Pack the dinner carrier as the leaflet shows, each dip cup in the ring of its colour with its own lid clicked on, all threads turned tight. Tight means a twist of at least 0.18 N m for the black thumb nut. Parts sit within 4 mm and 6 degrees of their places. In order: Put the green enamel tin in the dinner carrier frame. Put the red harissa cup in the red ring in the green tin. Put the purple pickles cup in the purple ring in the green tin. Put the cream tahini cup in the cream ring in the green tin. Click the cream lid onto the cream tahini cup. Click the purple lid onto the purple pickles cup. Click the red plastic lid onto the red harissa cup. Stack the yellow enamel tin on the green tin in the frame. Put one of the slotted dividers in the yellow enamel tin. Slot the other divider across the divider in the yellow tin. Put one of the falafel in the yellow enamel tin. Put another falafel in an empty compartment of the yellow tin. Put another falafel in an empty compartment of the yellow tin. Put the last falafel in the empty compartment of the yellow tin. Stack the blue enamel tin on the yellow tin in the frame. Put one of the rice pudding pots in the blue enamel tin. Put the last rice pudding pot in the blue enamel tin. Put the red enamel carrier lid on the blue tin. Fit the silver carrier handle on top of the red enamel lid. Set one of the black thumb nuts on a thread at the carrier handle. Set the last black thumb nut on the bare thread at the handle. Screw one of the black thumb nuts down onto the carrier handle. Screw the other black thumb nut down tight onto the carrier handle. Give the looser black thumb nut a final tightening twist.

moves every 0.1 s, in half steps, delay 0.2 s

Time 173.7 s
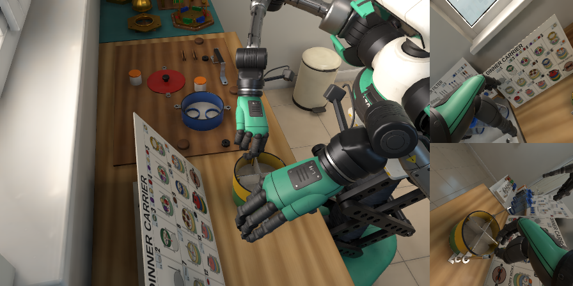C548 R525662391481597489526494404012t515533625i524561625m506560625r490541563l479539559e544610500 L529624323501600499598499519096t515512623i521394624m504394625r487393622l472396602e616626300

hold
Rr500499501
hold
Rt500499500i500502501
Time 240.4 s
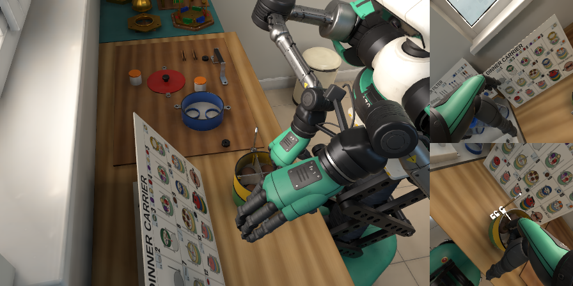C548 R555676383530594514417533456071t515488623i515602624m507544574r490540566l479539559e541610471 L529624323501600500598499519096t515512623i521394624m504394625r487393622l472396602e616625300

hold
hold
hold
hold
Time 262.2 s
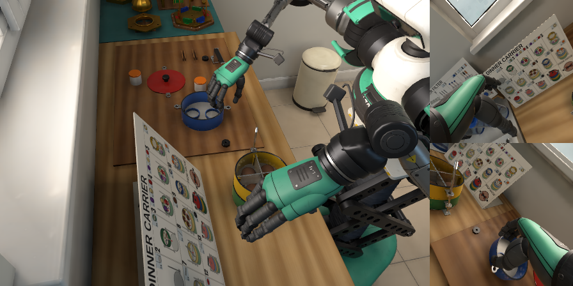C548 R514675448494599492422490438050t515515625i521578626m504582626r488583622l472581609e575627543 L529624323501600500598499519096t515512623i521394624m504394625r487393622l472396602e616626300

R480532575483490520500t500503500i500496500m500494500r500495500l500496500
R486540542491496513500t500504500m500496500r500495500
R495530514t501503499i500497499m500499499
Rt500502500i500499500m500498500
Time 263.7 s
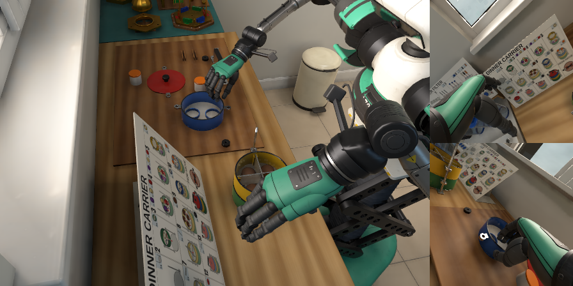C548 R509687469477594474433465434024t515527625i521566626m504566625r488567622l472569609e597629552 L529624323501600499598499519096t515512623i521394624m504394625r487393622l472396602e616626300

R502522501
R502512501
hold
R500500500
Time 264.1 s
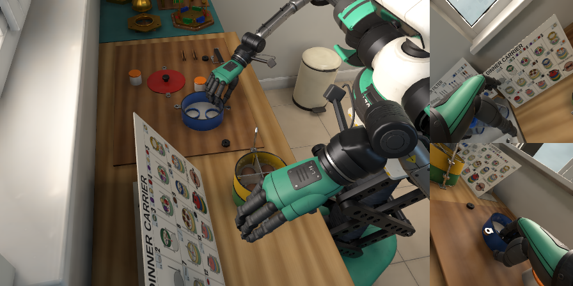C548 R509692469477594474433465434024t515527625i521566626m504566625r488567622l472569609e596630551 L529624323501600499598499519096t515512623i521394624m504394625r487393622l472396602e616626300

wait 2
Rt500506500i500494500m500495500r500495500l500494500
hold
Ri500493500m500495500r500494500l500494500
Rt500505500i500493500m500495500r500494500l500499500
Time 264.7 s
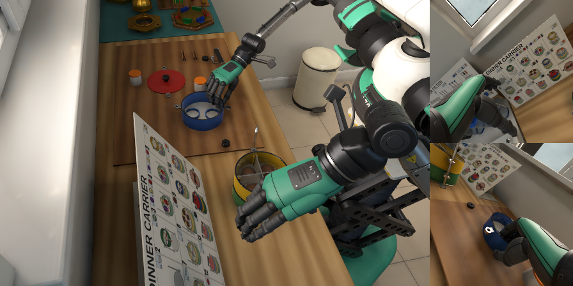C548 R509692469477594474433465434019t515529625i521563626m504564626r488565622l472566610e596630551 L529624323501600499598499519096t515512623i521394624m504394625r487393622l472396602e616626300

Rt500505500i500493500m500495500r500494500
Rt500505500i500493500m500494500r500494500
Rt500505500i500494500m500494500r500494500
Rt500501500i500497499m500494500r500495500
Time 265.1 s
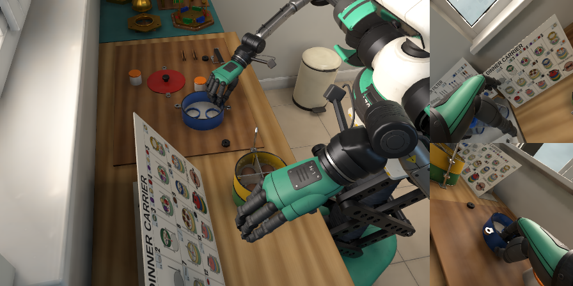C548 R509692469477594474433465434006t515536625i521555626m504558626r488557622l472564610e596630551 L529624323501600499598499519096t515512623i521394624m504394625r487393622l472396602e616626300

Rt500506498i500492497m500499499r500493500l500498500
Rt502515495i500491497m500499498r500497499
R500502500t503524491i499491496m500498497r500497498
Rt503527490i499492497r500496498l500498499
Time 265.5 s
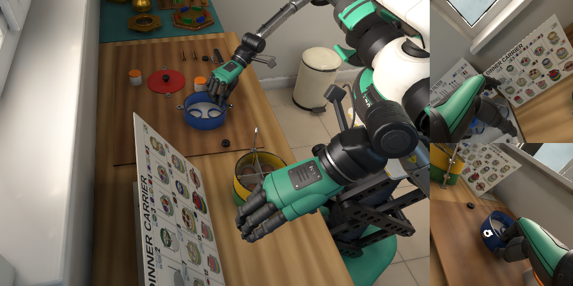C548 R509692469477594474433466434003t514533626i521551626m504553625r487551623l472563610e596630551 L529624322501600500598499519096t515512623i521394624m504394625r487393622l472396602e616626300

Rt503525490r500497499l500498499
Rt503523491
Rr501496498
hold
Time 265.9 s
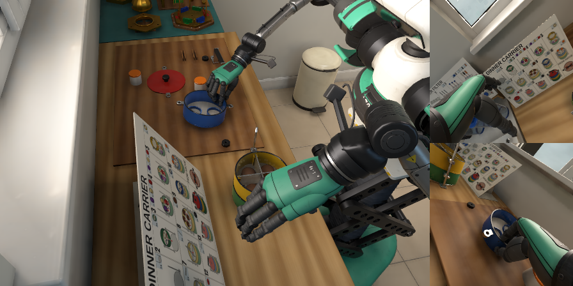C548 R509692469477594475433466434000t515536625i521550626m504550623r487551622l472561609e596630551 L529624323501600499598499519096t515512623i521394624m504394625r487393622l472396602e616626300

hold
R500476500
R500450497500498500500
R495422479499488502500
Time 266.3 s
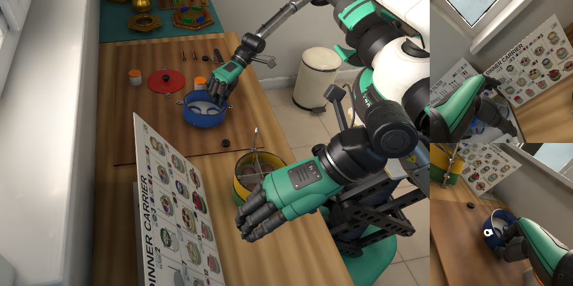C548 R509692469477594475433466434000t515536625i521550626m504550623r487551622l472561609e596630551 L529624323501600499598499519096t515512623i521394624m504394625r487393622l472396602e616626300

R494414461499476502500
R492418447499466502500
R490428440499460502500
R488432439497458500500
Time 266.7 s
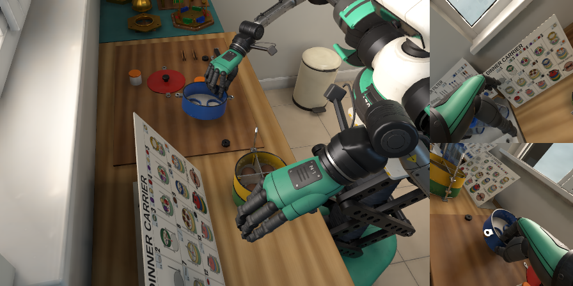C548 R508678464480594472441466427000t515536625i521551626m504550623r487551622l472561609e595629551 L529624323501600499598499519096t515512623i521394624m504394625r487393622l472396602e616626300

R489434437497458500500e427488474
R491434438499460502500e429482468
R491436438499460502500e428480462
R493440438497460500500e429484458
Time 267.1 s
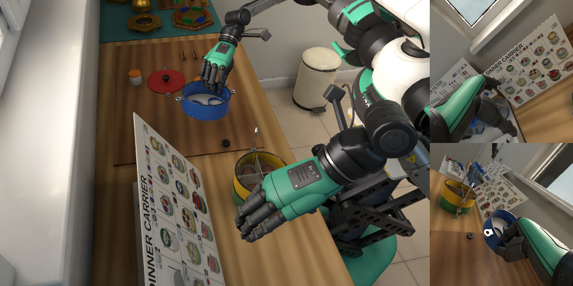C548 R507666453487594467461465415000t515536625i521551626m504550623r487551622l472561609e582628547 L529624323501600499598499519096t515512623i521394624m504394625r487393622l472396602e616626300

R498444439497460500500
R500450440499460502500
R502454440499460502500
R507462440499460502500
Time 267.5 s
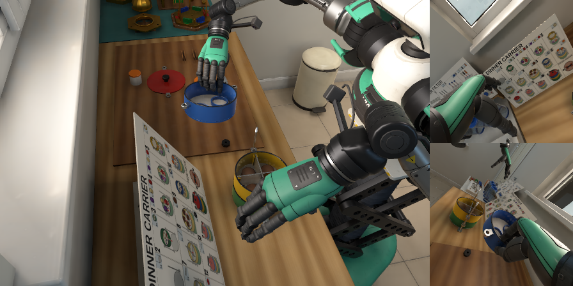C548 R506655441497594465486465408000t515536625i521551626m504550623r487551622l472561609e568625539 L529624323501600499598499519096t515512623i521394624m504394625r487393622l472396602e616626300

R510466440497460500500
R511472441497460500500
R516478442499460502500e449490430
R520482443499460502500e455488430
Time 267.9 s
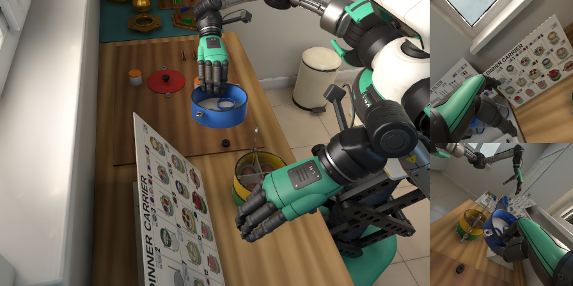C548 R507646428506593465512464407000t515536625i521551626m504550623r487551622l472561609e556623527 L529624323501600499598499519096t515512623i521394624m504394625r487393622l472396602e615626300

R523486442499460502500e457500426
R526492442497460500500e460514423
R527498443497460500500e464516421
R527498443500460500500e470516416
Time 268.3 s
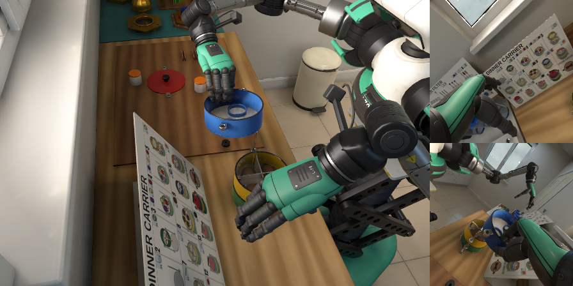C548 R511643417515593467538464415000t515536625i521551626m504550623r487551622l472561609e547621513 L529624323501600499598499519096t515512623i521394624m504394625r487393622l472396602e616626300

R529498444500460500500e474514411
R530498443499460502500e479506410
R529500444499460502500e486498411
R524498453500468500500e493494422
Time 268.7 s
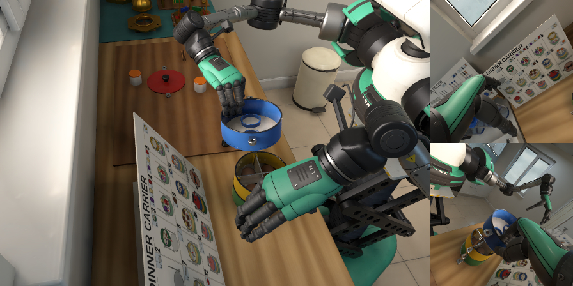C548 R517643406523593472560464429000t515536625i521551626m504550623r487551622l472561609e540625496 L529624323501600499598499519096t515512623i521394624m504394625r487393622l472396602e616626300

R518496466498476499500
R510498483
R506498495498494499500
R502498501500500500500
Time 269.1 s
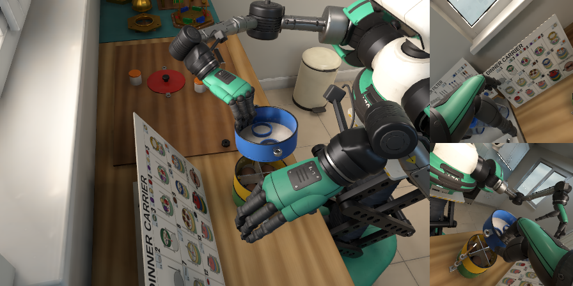C548 R522643396528593478575464445000t515536625i521551626m504550623r487551622l472561609e539624481 L529624322501600500598499519096t515512623i521394624m504394625r487393622l472396602e616626300

hold
hold
hold
Rt501523491i499493497r501495498
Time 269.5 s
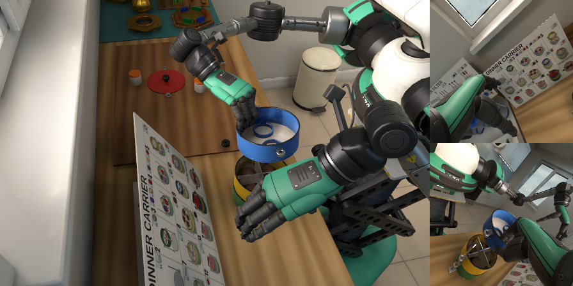C548 R523643395529593478576464446000t515536625i521551626m504550623r487551622l472561609e539624479 L529624323501600499598499519096t515512623i521394624m504394625r487393622l472396602e616626300

hold
hold
R501502498504500505500
R505506496512502511500
R510512493517504515500
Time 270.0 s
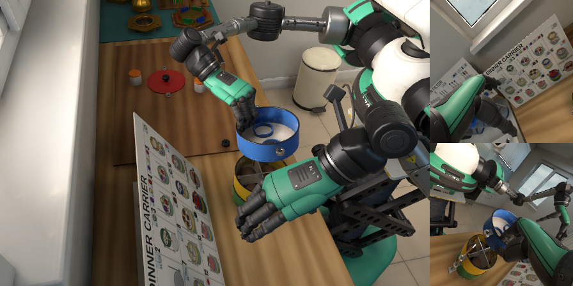C548 R523643395529593478576464446000t515536625i521551626m504550623r487551622l472561609e539624479 L529624323501600499598499519096t515512623i521394624m504394625r487393622l472396602e616626300

R510520493518504516500
R508530496512504511500
R504538498505502506500
R502544501e498514509
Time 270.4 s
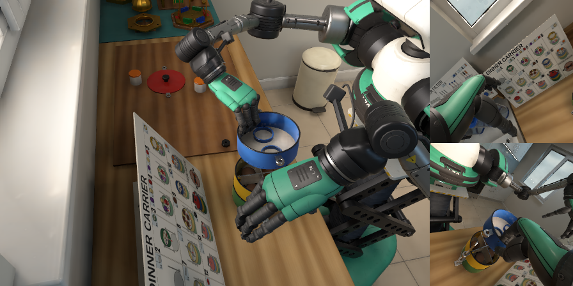C548 R524645395521597486578474442000t515536625i521551626m504550623r487551622l472561609e539622479 L529624322501600499598499519096t515512623i521394624m504394625r487393622l472396602e616626300

R499538502
R502522501
R502508501
hold
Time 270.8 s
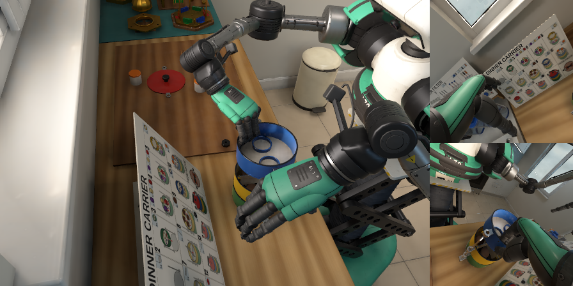C548 R524654394517598490578481441000t515536625i521551626m504550623r487550622l472561609e539624480 L529624323501600500598499519096t515512623i521394624m504394625r487393622l472396602e616626300

hold
hold
hold
hold
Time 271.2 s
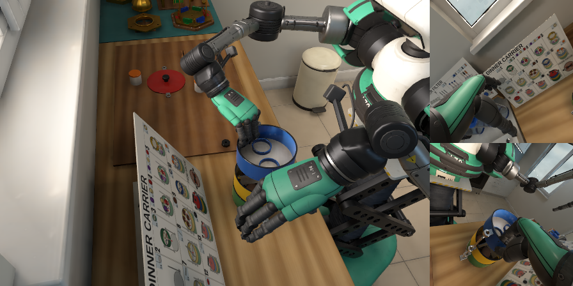C548 R524655395517598490578481441000t515536625i521551626m504550623r487550622l472561609e539625481 L529624322501600499598499519096t515512623i521394624m504394625r487393622l472396602e616626300

R500500500500500500500
R501504498502500504500
R501508498504500505500r501494497
R503508500
R502510501
R502510501
R500510500
